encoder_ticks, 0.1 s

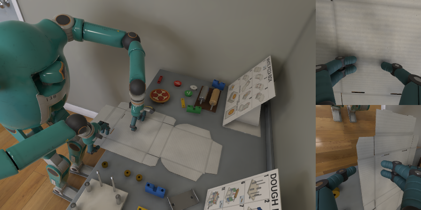R joints 71 62 -64 118 83 -60 -21, 409 -85 47, 2 45 -89, 1 89 45, 53, tips 0 -35 136, 12 35 136, -12 35 136. L joints 88 44 -79 90 -99 77 -24, 504 95 7, 2 -1 -100, 1 -100 1, 51, tips 0 36 133, 12 -33 134, -12 -33 133. Torso joints 451. Base. Camera 790 -546 798, -21 70 -68, 94 34 7
2855,2756,1325,3394,2996,1361,1812,53,0,-35,136,12,35,136,-12,35,136,3053,2545,1150,3069,923,2923,1776,51,0,36,133,12,-33,134,-12,-33,133,451,0,0,2048

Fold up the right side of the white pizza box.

2826,2727,1304,3356,2962,1383,1792,55,0,-36,136,12,35,135,-12,35,135,3049,2542,1141,3064,916,2924,1779,56,0,37,134,12,-36,135,-12,-36,135,450,0,0,2048
